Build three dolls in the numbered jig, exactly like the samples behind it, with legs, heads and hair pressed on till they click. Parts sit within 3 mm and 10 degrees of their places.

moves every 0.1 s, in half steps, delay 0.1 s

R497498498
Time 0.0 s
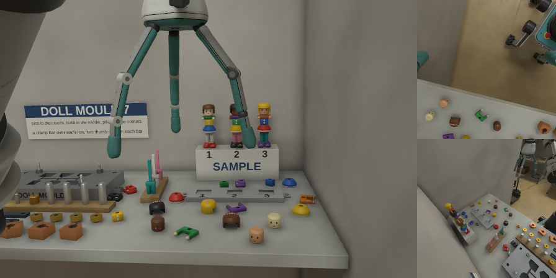C510 R490517369500600500406500535175t500404700i583548700m417548700e492462281

R497494498t500506500i495497500m505497500
R497492498t500512500i490494500m510494500
R498490499t500512500i490494500m510494500
Rt500511500i491495500m509495500
Rt500511500i490495500m510495500
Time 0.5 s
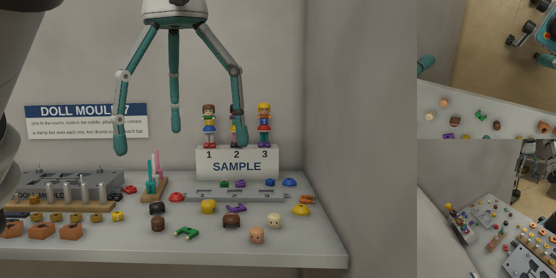C510 R490516369500600500406500535157t500416700i573542700m427542700e491462281

Rt500511500i491495500m509495500
Rt500511500i491495500m509495500
Rt500511500i491494500m509494500
Rt500511500i491494500m509494500
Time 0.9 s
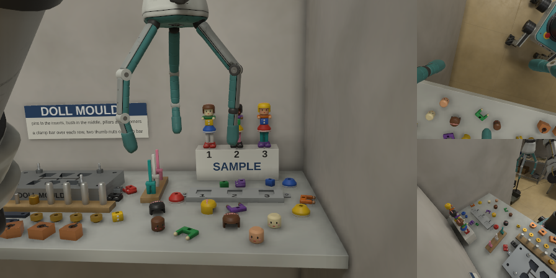C510 R490516369500600500406500535126t500432700i560535700m440535700e491462281

Rt500511500i490494500m510494500
R494496499t500511500i490495500m510495500
R494494499t500511500i490495500m510495500
Rt500512500i490494500m510494500
